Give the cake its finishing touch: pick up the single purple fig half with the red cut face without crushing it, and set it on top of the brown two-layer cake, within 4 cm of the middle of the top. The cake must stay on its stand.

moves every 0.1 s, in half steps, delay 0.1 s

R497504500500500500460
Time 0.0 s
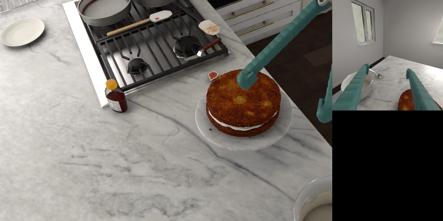C547 R539699427441543432427507568190e702636433

R493502517501502498460
R485502544506504495460
R478506571509506492460
R475510591512508491460
R475512601513510490460
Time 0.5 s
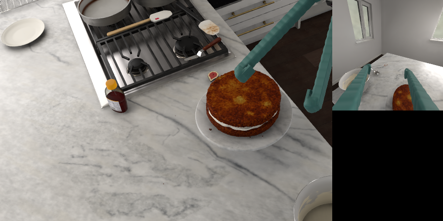C547 R535699441441550437430506571164e696635436

R477516605513510490460
R478520603512510491460
R481524603512510491460
R484526603512510491460
R486530604512512491460
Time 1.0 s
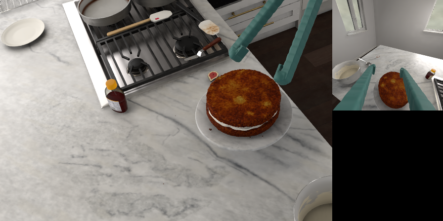C547 R530704468441561447436505577119e684634444

R486532604512512491460
R487532602509510492466
R487536602509510492500
R488540600509510492500
R489542599509512494500
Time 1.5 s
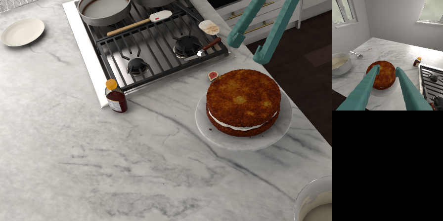C547 R527713496442569456443504582076e673635454

R489544599509512494500
R490546597508510493500
R487550595506510495500
R488554593506512495500
R489558589506512495500
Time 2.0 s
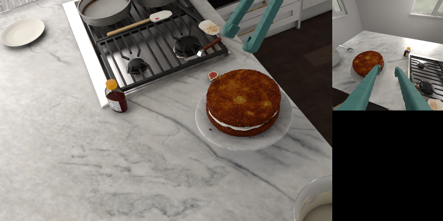C547 R525725522442573465450502587076e664636466

R486564587505510496500
R485568584507510498500
R482578571504512498500
R480586557504512498500
R479582539504510498500
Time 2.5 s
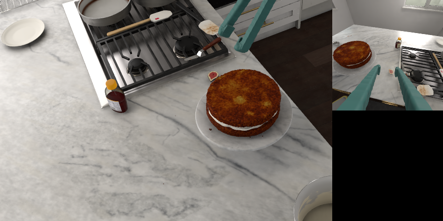C547 R520745542441575471458502591076e656639478

R481568516506508499500
R485546504
hold
R499504502501502498500
R500502500
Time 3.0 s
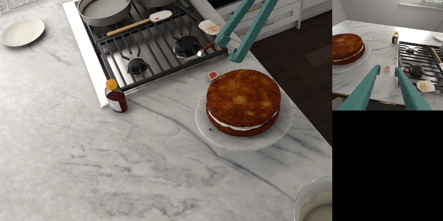C547 R518754544440576475461500592076e654640479

hold
hold
R497504500
R496506502
R496506502
hold
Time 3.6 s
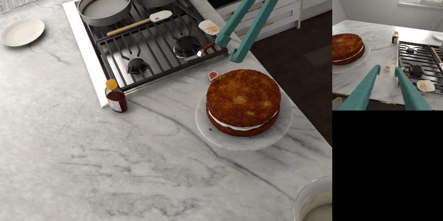C547 R517754544440576475461500592076e654640479

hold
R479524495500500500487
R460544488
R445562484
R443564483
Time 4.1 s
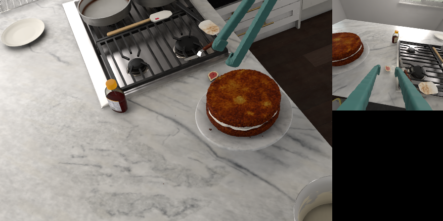C547 R512760542441576475461500592075e649641482

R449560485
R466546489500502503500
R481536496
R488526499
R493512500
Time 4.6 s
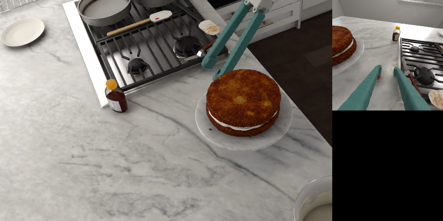C547 R502773539440576475461500592063e643643485

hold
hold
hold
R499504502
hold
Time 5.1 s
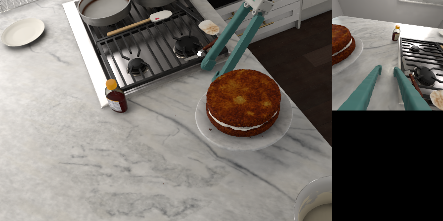C547 R502774538440576475462500592063e643643485

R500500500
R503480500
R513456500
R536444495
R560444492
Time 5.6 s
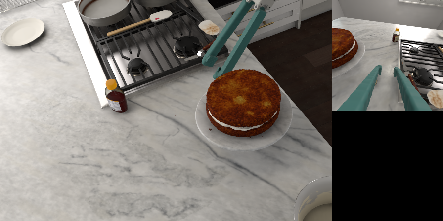C547 R506766538440576475462500592063e647641481

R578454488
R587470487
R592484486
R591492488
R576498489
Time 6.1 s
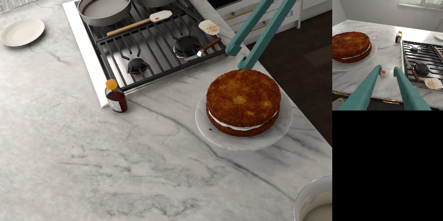C547 R530757534438575476462499593063e664637468

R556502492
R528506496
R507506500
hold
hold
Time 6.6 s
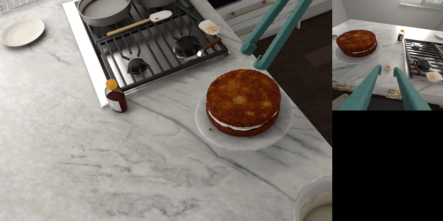C547 R538757533439576475462500592063e668636465

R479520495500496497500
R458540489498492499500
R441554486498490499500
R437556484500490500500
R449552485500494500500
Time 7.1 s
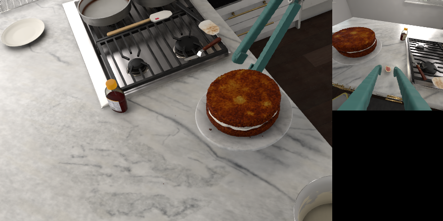C547 R527766530443577471455501589063e658638473

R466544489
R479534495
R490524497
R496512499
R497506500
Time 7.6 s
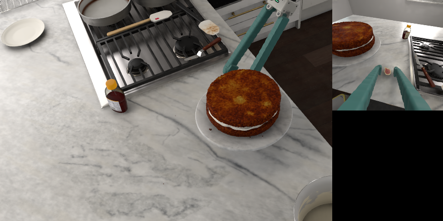C547 R521774528443576470455501589063e654639476

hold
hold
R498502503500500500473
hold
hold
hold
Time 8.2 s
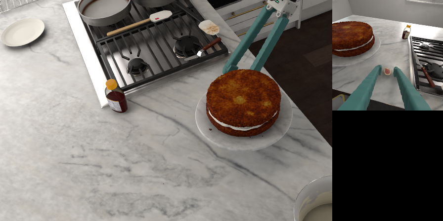C547 R521774528443576471455500589058e654639476

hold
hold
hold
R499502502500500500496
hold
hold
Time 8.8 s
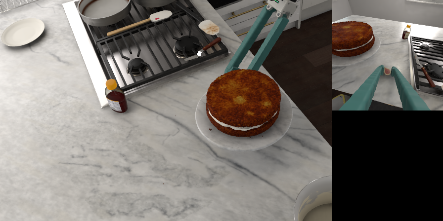C547 R521774528442576471455500589036e654639476

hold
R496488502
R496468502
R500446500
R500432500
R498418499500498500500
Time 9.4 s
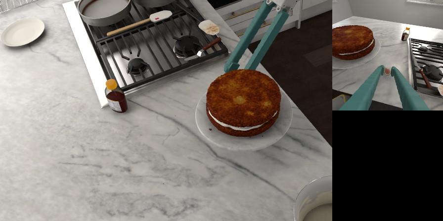C547 R521765528443576471455500589036e657638473

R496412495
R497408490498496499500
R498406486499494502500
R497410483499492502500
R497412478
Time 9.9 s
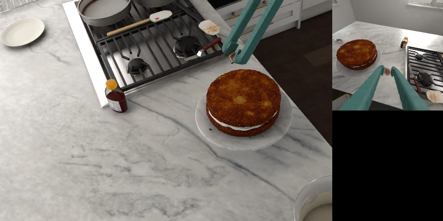C547 R521739525444577470452500588036e661637467

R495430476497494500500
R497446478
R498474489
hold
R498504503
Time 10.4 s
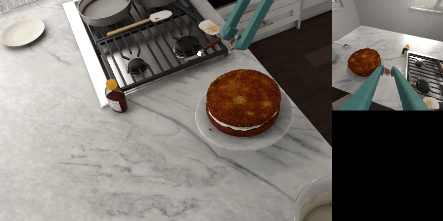C547 R521724520445577468449500586036e663636465

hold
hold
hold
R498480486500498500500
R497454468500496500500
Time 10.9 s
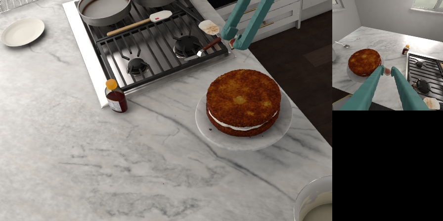C547 R521724520445577467449501586036e663636465

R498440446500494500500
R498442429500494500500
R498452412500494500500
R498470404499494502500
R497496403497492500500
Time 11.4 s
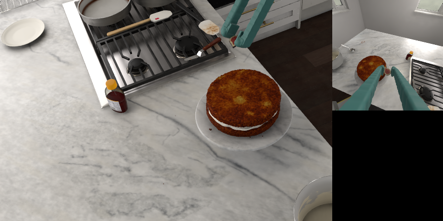C547 R521709501447578466445499584036e670635455

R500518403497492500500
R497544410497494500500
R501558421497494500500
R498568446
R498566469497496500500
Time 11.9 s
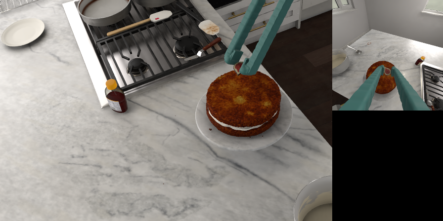C547 R522717477449578463441499581036e678634449

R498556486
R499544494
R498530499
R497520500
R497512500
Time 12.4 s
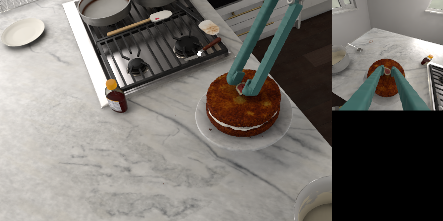C547 R522729473449577461440500580036e677635449

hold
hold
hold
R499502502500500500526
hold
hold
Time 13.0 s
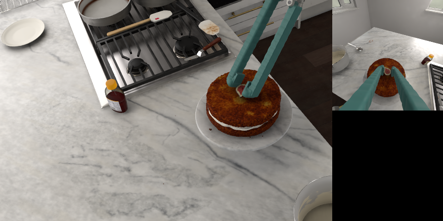C547 R522729473449577462440500580036e677635449

hold
hold
hold
hold
hold
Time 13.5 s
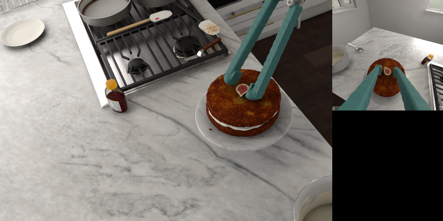C547 R522729473449577462440500580062e677635449

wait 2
R499486504
R504466508
R513442512
R520426517
R525420521
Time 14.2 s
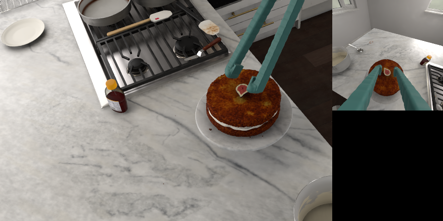C547 R524720475449577462440500580062e679634448

R525422521
R523434519
R518452516
R508476509
hold
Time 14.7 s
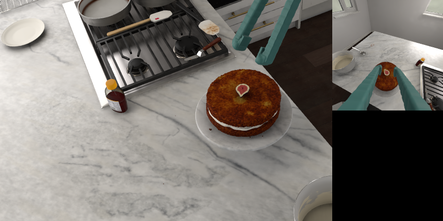C547 R530702480449577462440500580062e681634447

hold
hold
R498502503
hold
hold
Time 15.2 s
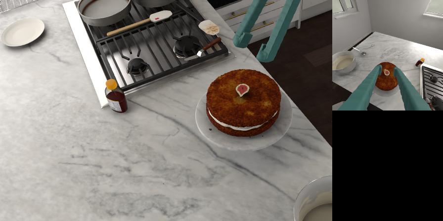C547 R531701480449577462440500580062e681634447

hold
hold
hold
hold
hold
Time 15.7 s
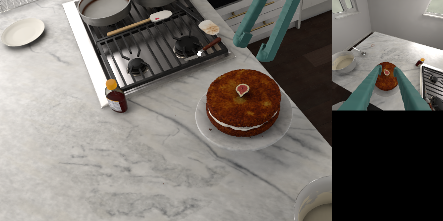C547 R530701480449577462440500580062e681634447

hold
hold
hold
hold
hold
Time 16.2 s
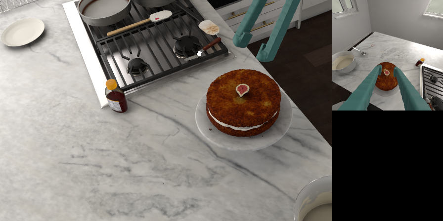C547 R531701480449577462440500580062e681634447

done
